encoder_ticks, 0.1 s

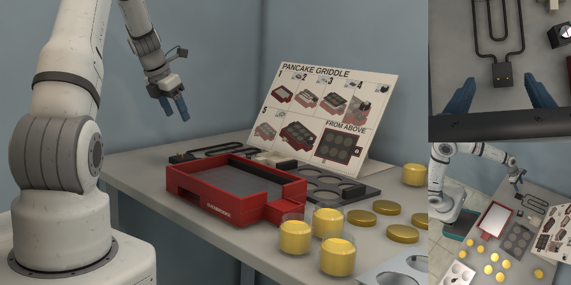R joints -32 31 96 -31 39 68, 632 267 145, 43 -11 -89, -25 -97 0, 70. Torso joints 421. Base. Camera -349 -590 414, 78 58 -26, 60 -80 2
1689,2400,3135,1696,2487,2820,70,421,0,0,2048

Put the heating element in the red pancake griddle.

1689,2398,3133,1699,2490,2817,70,395,0,0,2048
